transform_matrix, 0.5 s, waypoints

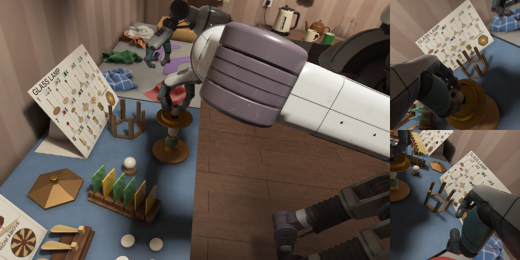R 775 -491 968, -4 3 -100, 71 70 0, 16, tips 24 33 134, 25 83 136, 9 54 93. L 658 -189 970, 0 1 -100, -100 8 0, 22, tips 21 -36 153, 34 -78 155, 8 -79 154. Base. Camera 618 588 1481, -4 -79 -61, -99 -6 14
right matrix: -0.699 0.714 -0.038 0.775 0.713 0.700 0.035 -0.491 0.051 -0.002 -0.999 0.968; gripper: 0.016; thumb: 0.024 0.033 0.134; index: 0.025 0.083 0.136; middle: 0.009 0.054 0.093
left matrix: -0.077 -0.997 -0.004 0.658 -0.997 0.077 0.015 -0.189 -0.015 0.005 -1.000 0.970; gripper: 0.022; thumb: 0.021 -0.036 0.153; index: 0.034 -0.078 0.155; middle: 0.008 -0.079 0.154
base: 0.000 0.000 0.000

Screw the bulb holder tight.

right matrix: -0.699 0.714 -0.039 0.775 0.713 0.700 0.034 -0.491 0.052 -0.004 -0.999 0.967; thumb: 0.024 0.033 0.133
left matrix: -0.794 -0.608 0.002 0.661 -0.608 0.794 -0.005 -0.190 0.002 -0.005 -1.000 0.971; gripper: 0.007; thumb: 0.024 -0.064 0.143; index: 0.032 -0.065 0.150; middle: 0.008 -0.069 0.149
